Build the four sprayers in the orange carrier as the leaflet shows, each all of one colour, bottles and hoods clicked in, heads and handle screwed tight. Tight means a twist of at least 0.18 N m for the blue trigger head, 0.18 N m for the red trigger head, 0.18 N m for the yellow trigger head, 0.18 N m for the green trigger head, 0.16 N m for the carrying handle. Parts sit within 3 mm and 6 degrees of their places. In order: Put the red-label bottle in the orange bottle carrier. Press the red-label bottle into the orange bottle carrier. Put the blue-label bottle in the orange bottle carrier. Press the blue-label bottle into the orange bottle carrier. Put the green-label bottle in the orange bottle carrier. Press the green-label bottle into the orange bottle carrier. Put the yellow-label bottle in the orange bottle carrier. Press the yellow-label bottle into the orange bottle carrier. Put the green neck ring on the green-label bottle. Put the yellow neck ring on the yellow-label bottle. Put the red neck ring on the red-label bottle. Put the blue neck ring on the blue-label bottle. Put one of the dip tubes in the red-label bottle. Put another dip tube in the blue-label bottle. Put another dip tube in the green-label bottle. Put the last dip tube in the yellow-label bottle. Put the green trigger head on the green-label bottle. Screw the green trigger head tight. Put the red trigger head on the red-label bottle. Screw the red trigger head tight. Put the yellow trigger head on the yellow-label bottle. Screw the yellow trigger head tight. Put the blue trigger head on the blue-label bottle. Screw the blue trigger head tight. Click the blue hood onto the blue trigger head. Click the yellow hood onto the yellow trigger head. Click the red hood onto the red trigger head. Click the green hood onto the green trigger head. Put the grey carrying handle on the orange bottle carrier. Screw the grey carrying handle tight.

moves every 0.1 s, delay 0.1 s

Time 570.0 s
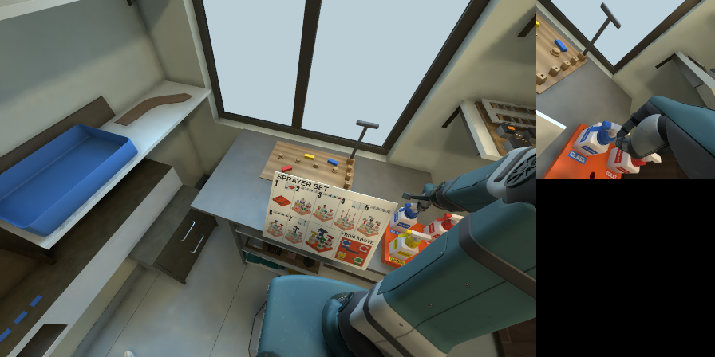C552 R628654335514599491555500583000t514539623i518554625m507544565e565538271

R508499508499498499500m500500506
R508500508500498499500i499503499
R508500509500499499500t500499500
R507500507500499499500
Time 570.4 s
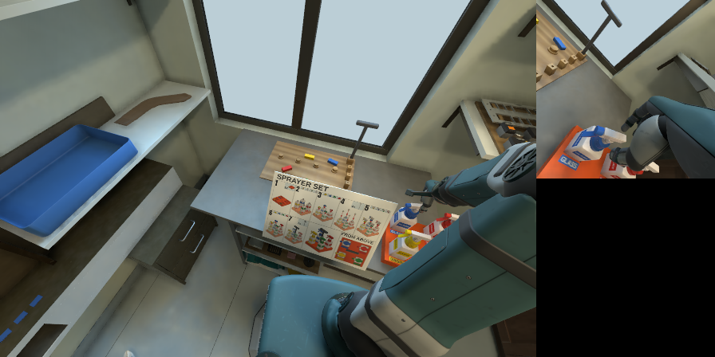C552 R632654338515598490553500585021t515522624i516572626m507544574e567540274

R504500504500499499500
Rt501501501i500499500
hold
hold
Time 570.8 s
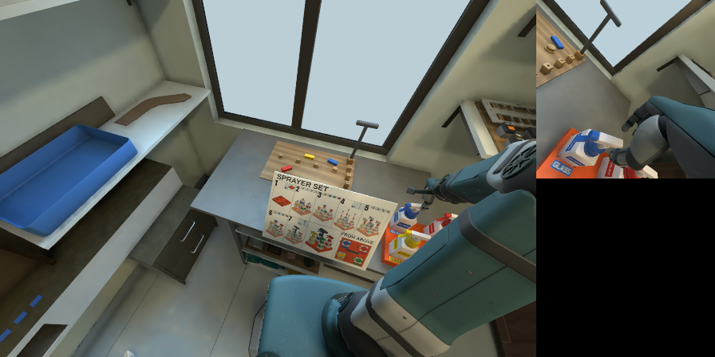C552 R634654340517598490552500586021t515522624i515571625m507544574e568540275

R501500500501503502500
R502501500503507504500
R502503500505511506500
R501503499505512507500
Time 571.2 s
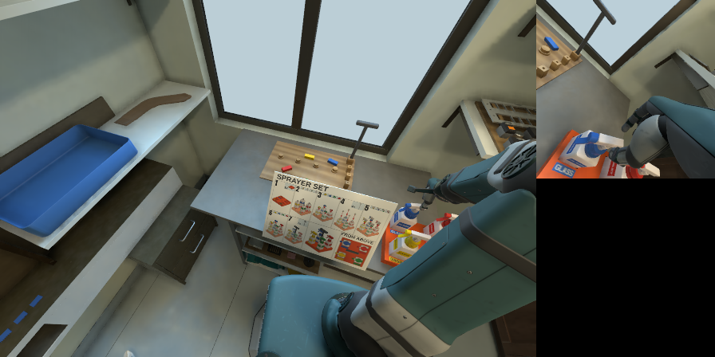C552 R634655341512599492557500582020t515523625i516571625m507544574e569541275

R501504499504511506500
R501506499504509505500
R501510500
R501513500
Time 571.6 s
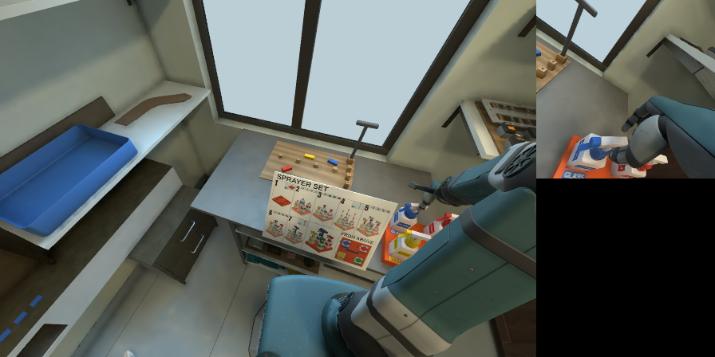C552 R634657340503600497569500573020t515523625i516571625m507544574e570541276

R500509500500500500500
R500504500
hold
Rt500506500i500495500
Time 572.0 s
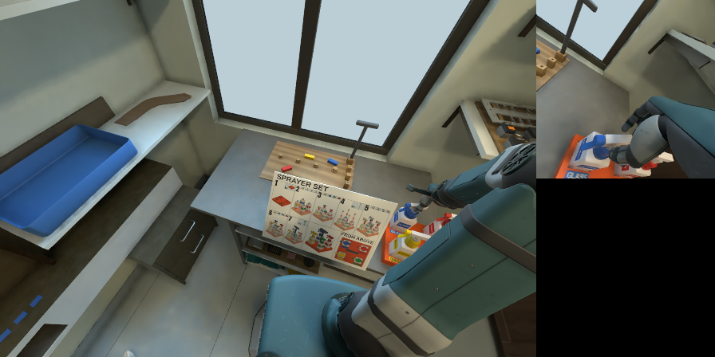C552 R634660341503600497569500572020t515523625i516571625m507544574e572542278

hold
Rt500506500i500495500
Rt500506500i500495500
Rt500505500i500495500
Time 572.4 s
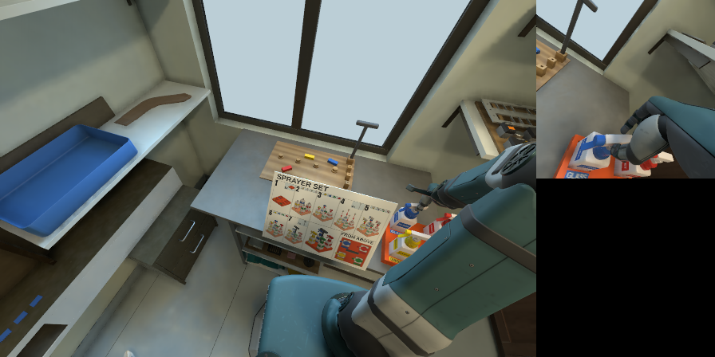C552 R634660341503600497569500572012t515528625i516566625m507544574e572542278

Rt500500499i500495500
R500500500t500504499i500498500
Rt501510498i501494498m500500499
Rt501514497i501490497m500500497
Rt501509498i501494498
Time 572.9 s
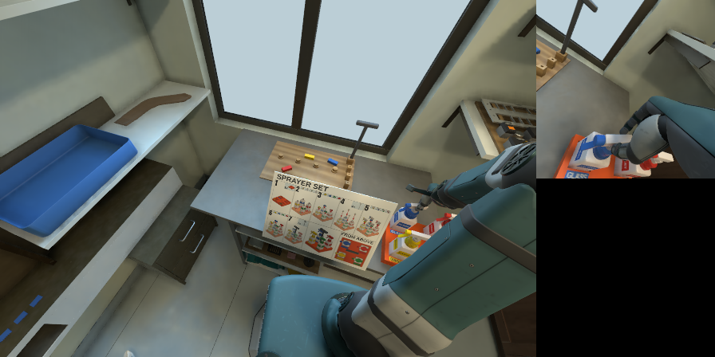C552 R634660340503600497569500572008t515530625i516562626m507544574e572542278

R501500500501501500500i501494498m500500497
R501500500502505502500t501510497i501492497m500500497
R501500499504509504500t501508498i500495498m500500497
R502500499506512506500m500500497
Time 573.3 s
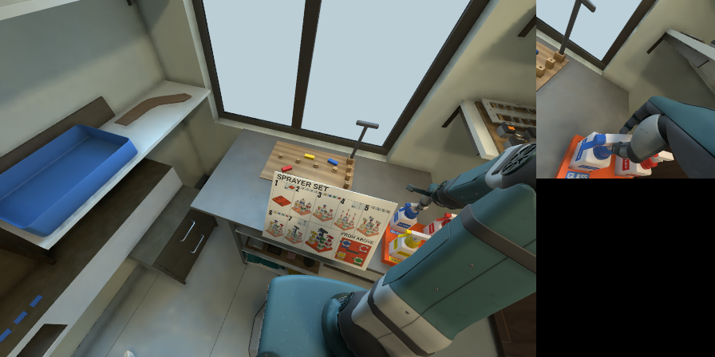C552 R634660341502600498571500571007t515531625i516562625m507544570e572542278

R502500499507514506500t502508498i501494499m500500497
R502500498508514506500t503510497i501492498m500500497
R502500498508514505500t504512497i502491498m500500497
R501500498509514505500t504513496i501490497m500500497
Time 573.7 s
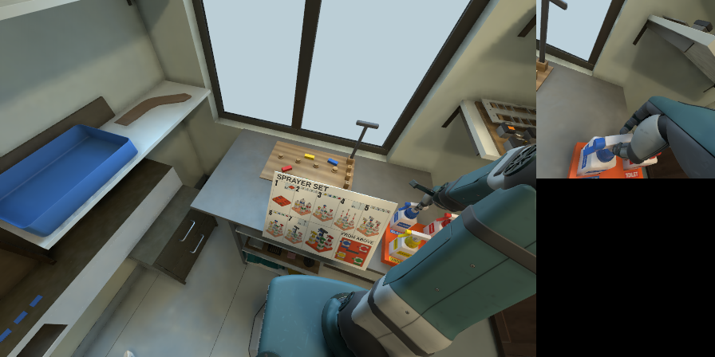C552 R634660341494599509583500556007t513531625i516562625m507544566e572542277

R501500498509514505500t505515496i501488496m500501498
R501501497510514504500t507516495i501487495
R501501497510513504500
R501501497510513504500t509516496
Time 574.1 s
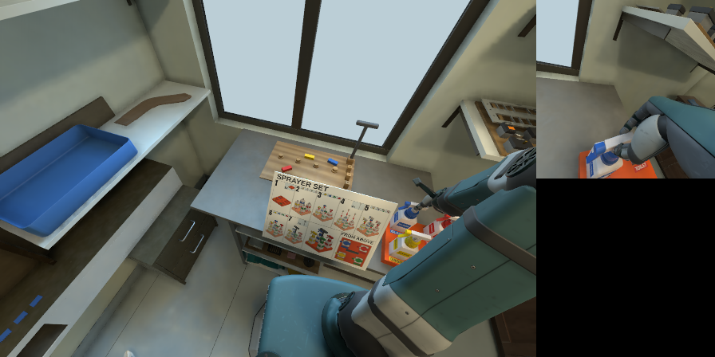C552 R634660340490597524592500539007t510531624i516561625m507545563e572542276

R501501497511513504500t510516496i502487496
R501501496510511503500
R501502497508509502500t513516496m500500499
R502502498505506501500
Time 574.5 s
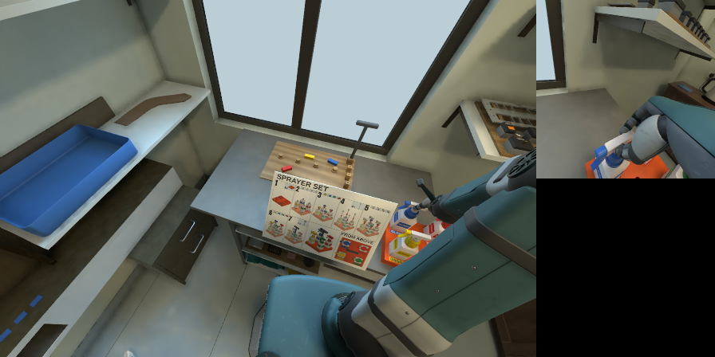C552 R634660340491591539597500522007t508532624i516562625m507545563e572542276

R502501498t515515496
hold
R502501499499500500500t511511497i500490497
R502500499496497499500t504504499i500496499
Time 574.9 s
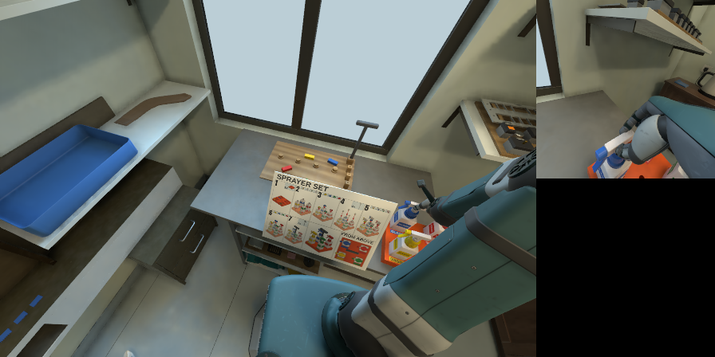C552 R634660340492590544598500518007t508533624i517562625m507545562e573542276

R502500500493493498500t500499500i500501500
R502499501490490497500t500497500i500503500
R502499501489488497500t500495500i500505500
R501499501490489497500t504490501i499509500m500499505
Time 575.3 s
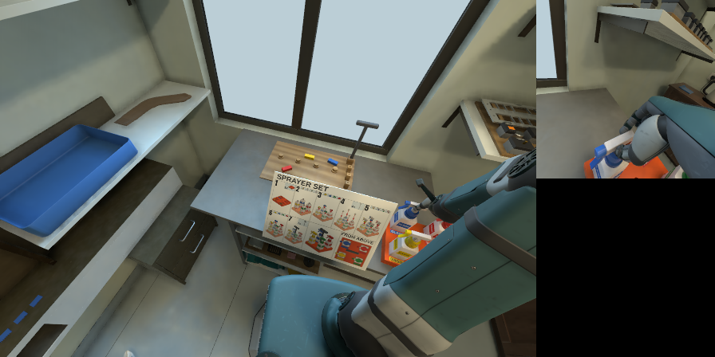C552 R634660340490594534596500528009t508530624i517564626m507545562e573542276

R500499501492491497500t505493501i499506500m500499506
R500499501496494498500t505496501i499503500m499500507
Rt503500500m499500506
Rt502500500m500500505
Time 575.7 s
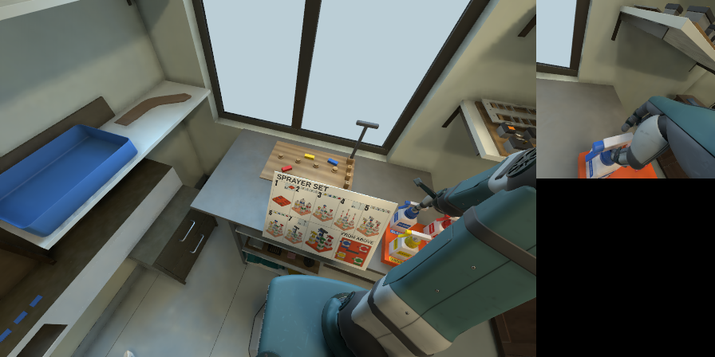C552 R634660340490597522591500540021t513522625i516571626m507544568e572542276

Rm500500502
Rt501500500m500500502
hold
R500498500
R499490501
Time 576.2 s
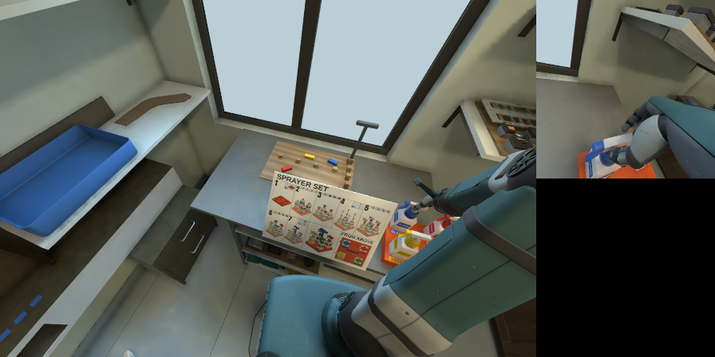C552 R634660340490597522591500541020t515522625i515571626m506544574e572542276

R497482504500499500500
R493481515500496500500
R487485526499493500500
R481488538499490500500
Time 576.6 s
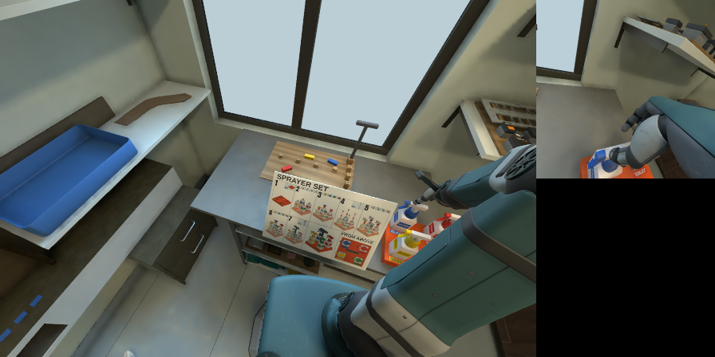C552 R633653345490597521590500544020t515522625i515571626m506544574e569540275

R476488547500489500500
R474489552500488500500
R473490553500488500500
R472491553500489500500
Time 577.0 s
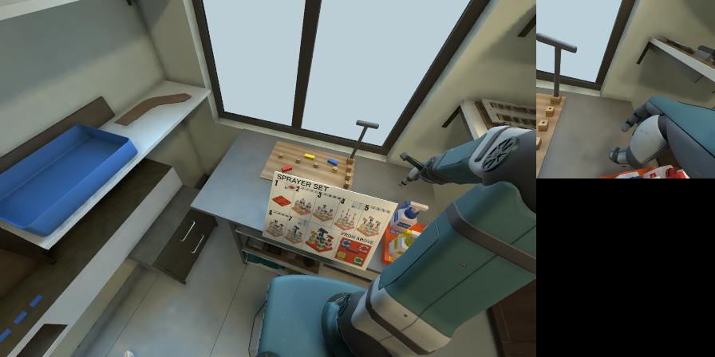C552 R623649363487597518581500558020t515522625i515571626m506544574e567541280

R472492551500490500500
R475494546500491500500
R480497538500493500500
R486499526501495500500
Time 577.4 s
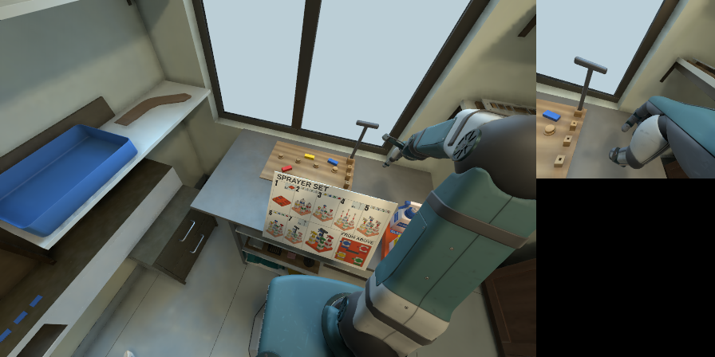C552 R613646383484598515572501569020t515522625i515571626m506544574e566545288

R489500518501497500500
R488503521500496500500
R484507529500495500500
R480516538500493500500
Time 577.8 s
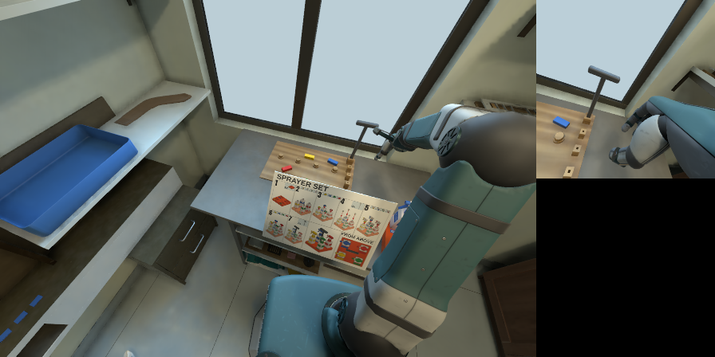C552 R608646393484598514568501573020t515522625i515571626m506544574e566548294

R478523543500493499500
R478531543500493499500
R479537540501494499500
R480542537501495500500
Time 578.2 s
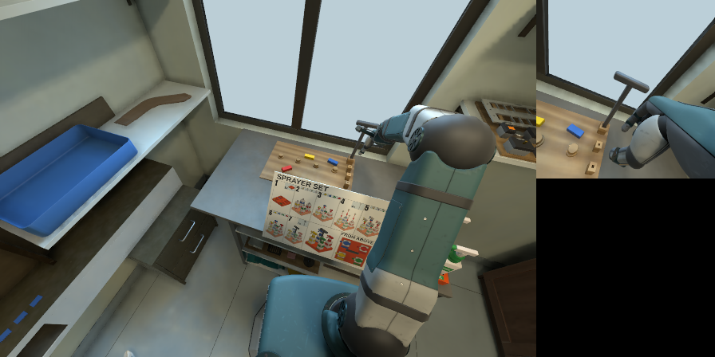C552 R600657409483598512560501580020t515522625i515571626m506544574e567557307

R482544534501495500500
R483546532500495499500
R484546531501496499500
R484546530501496500500
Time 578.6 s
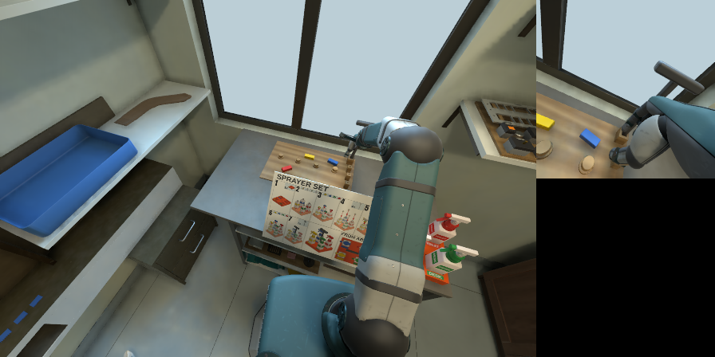C552 R592676424482598510554501584020t515522625i515571626m506544574e567573320

R485544528501497500500
R489538521501497500500
R494529512
R498516505
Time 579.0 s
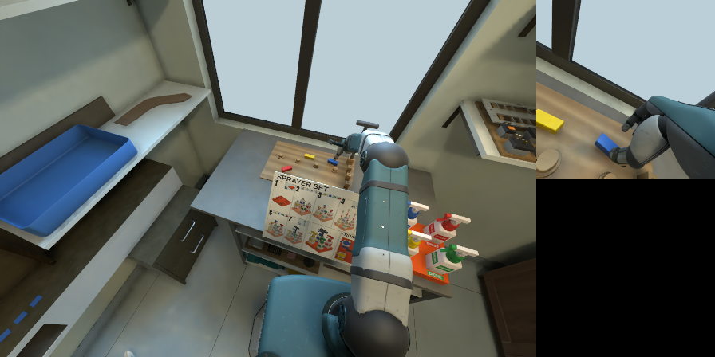C552 R587693434482598509550501587020t515522625i515571626m506544574e566592330

hold
hold
hold
R500510500
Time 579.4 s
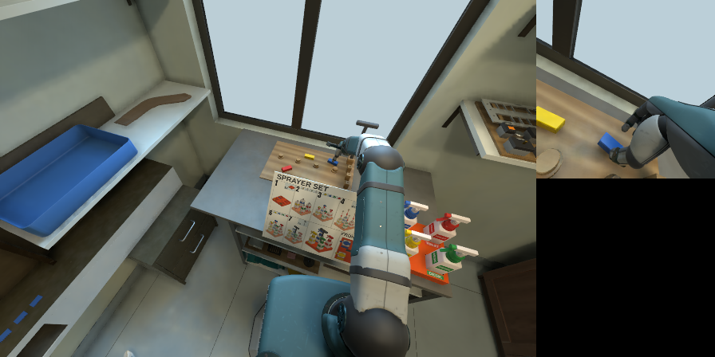C552 R586695435482598510550500587020t515522625i515571626m506544574e566596331

R500519500
R500521500
R500517500t501506500i500494500
R500509500
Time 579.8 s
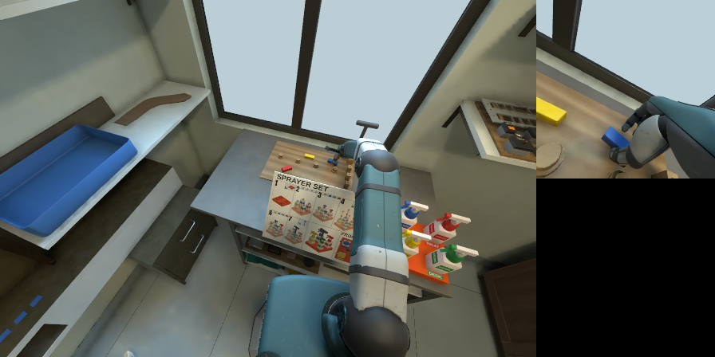C552 R586702435482598510550500587020t515523625i515571626m506544574e566600332

Rt500506500i500494500
Rt500505500i500494500
R500500500t500505500i500494500
Rt500502500
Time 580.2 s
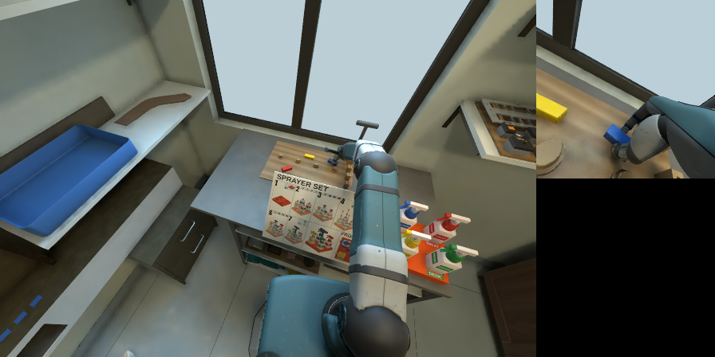C552 R586704435482598510550500587010t515530625i515564626m506544574e566602333

Rt500504498i500495498
Rt500508497i501492497m500500498
R500500500499498499500t501512496i502490496m500500497
R499500501497492494500m500500497
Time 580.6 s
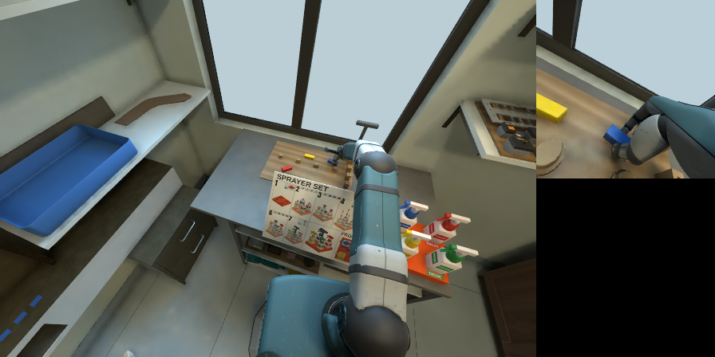C552 R586704435482598510550500587008t515530624i515562625m506544573e566602333

R498501501495484489500t501511497m500500497
R497501501494478485500m500500497
R497501501495476483500m500500497
R497501501496475482500
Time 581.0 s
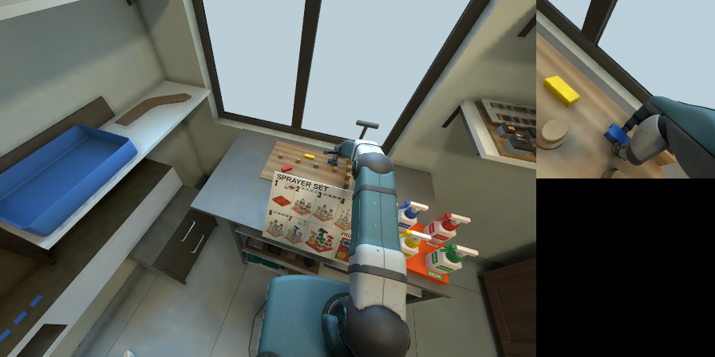C552 R586704435498600501527500596008t515531624i516562625m506544569e565604333

R496501500498474482500m500500497
R496501499500475481500
R496501498501476481500m500500497
R497502498502478482500
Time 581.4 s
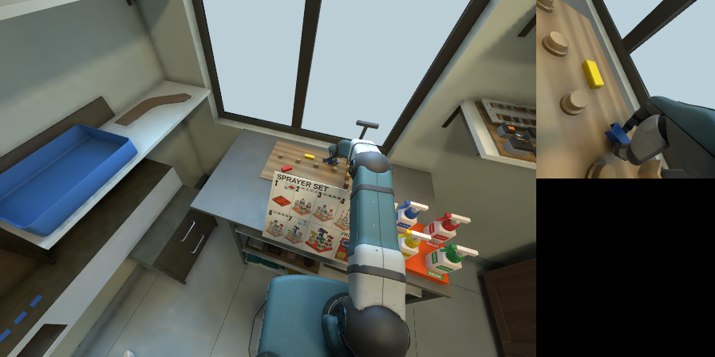C552 R586704435525597503490499600008t515531624i516562625m507544566e563603334

R497502498503482484500t501508498i501492498m500500498
R499501499502490491500t500503499i500497499m500500501
R500500500501497497500t500499500i500501500
Rt500497500i500503500
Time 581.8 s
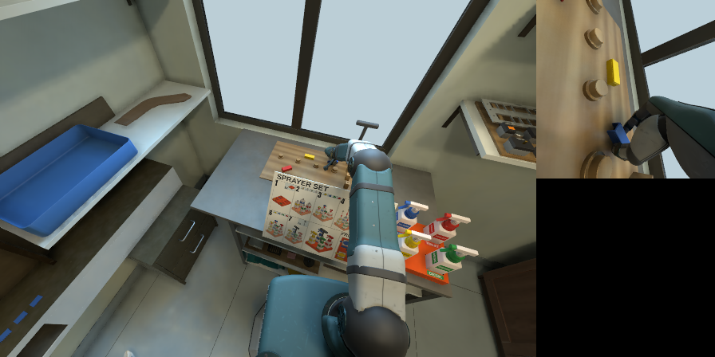C552 R585704435540591512470500595009t515530624i516563625m507544565e562601334

Rt500496500i500504500
R500500500500500500500
Ri500502500m500500502
Rt500499500i500502500
Rt500499500m500498504
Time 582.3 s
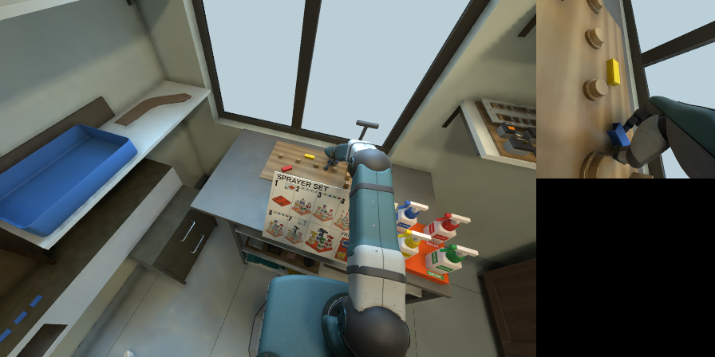C552 R585704435540591513470500595015t515526624i516567625m507544567e562601334

Rm500498504
Rm500499504
hold
Rm500500502
Rm500501502
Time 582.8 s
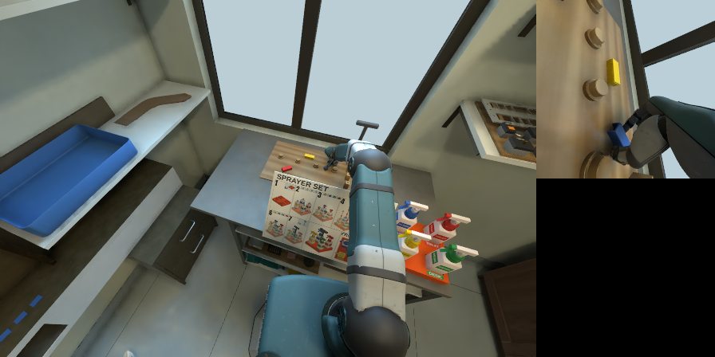C552 R585704435540591513470500595015t515525624i516569625m507542572e562601334

R501500500499502502500
R501499500499505505500
R501498500499506506500m500501501
R501498501499505505500
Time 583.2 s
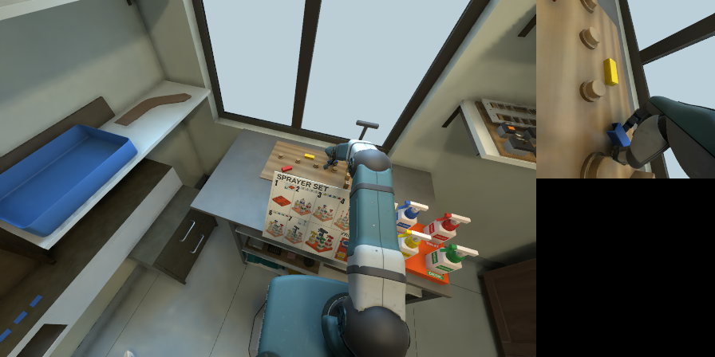C552 R585704435537592510474500597016t515525624i516569625m507543573e562601334

R500499501499503503500
hold
hold
Rt500504500i499496500
hold
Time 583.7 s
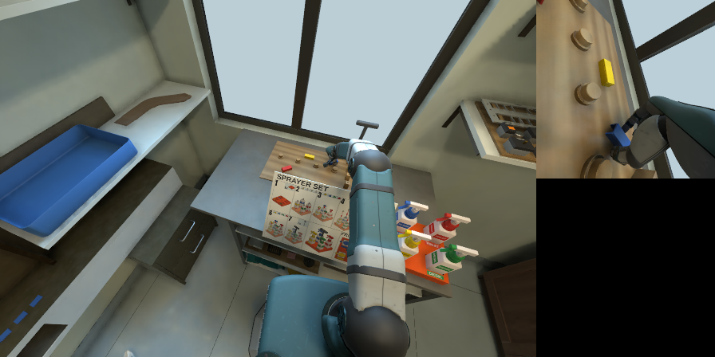C552 R585704435534594508478500598016t515525624i516569625m507544574e562601334

Ri500496500
Rt500503500i500495500
Rt500503500
Rt500499500i500499500
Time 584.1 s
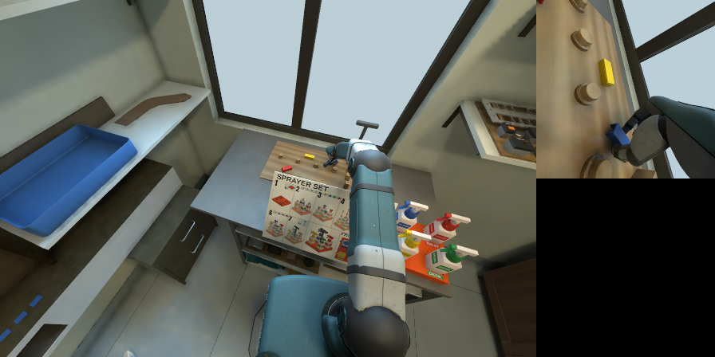C552 R585704435534594508478500598010t515529624i515564625m507544574e562601334

Rt501505499i501494498m500500499
Rt501513497i502487496m500500497
Rt502518494i503484494
Rm500500497
